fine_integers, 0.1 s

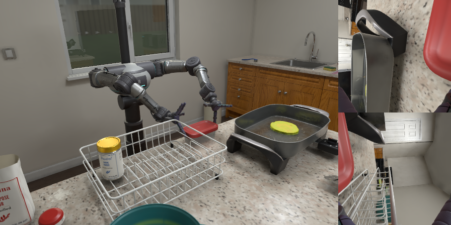R 514 24 126, 98 14 10, -11 3 99, 83, tips 0 -73 78, 8 73 79, -8 73 80. L 559 200 104, 82 -17 -55, -56 -5 -83, 83, tips 0 73 78, 8 -73 80, -8 -73 80. Camera 1235 -535 525, -78 51 -37, 56 83 -4
51445,2356,12589,10345,12452,13306,8320,0,-7319,7836,760,7325,7946,-760,7297,7978,55886,19974,10444,-16447,17097,-10601,8320,0,7332,7820,760,-7321,7950,-760,-7321,7950

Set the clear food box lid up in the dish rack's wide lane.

51184,2786,14362,10410,12409,13391,8320,0,-7266,7923,760,7349,7935,-760,7263,8035,55702,19981,12200,-16550,17016,-10680,8320,0,7338,7830,760,-7309,7927,-760,-7309,7927
